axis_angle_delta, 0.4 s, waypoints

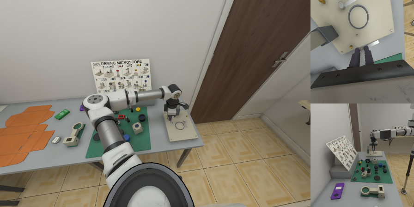R 660 -166 105, -1 0 -100, -98 20 1, 15. Base. Camera 250 -11 678, 69 -9 -72, -13 -99 0

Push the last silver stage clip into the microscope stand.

position: 0.6 -3.3 -4.2; rotation: -0.03 -0.13 -0.99 3.7; gripper: 0.0
base: 0.0 0.1 0.0
